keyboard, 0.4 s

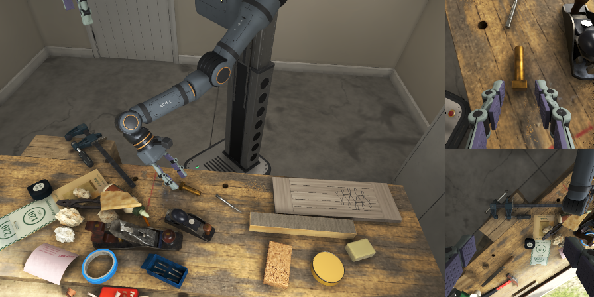R -365 331 792, 0 100 0, 65 0 -76, 106. L -122 748 593, 58 77 -27, -42 0 -91, 40. Camera 790, 2 72 70, 100 -3 0

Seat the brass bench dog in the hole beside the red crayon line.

L> f12 s1
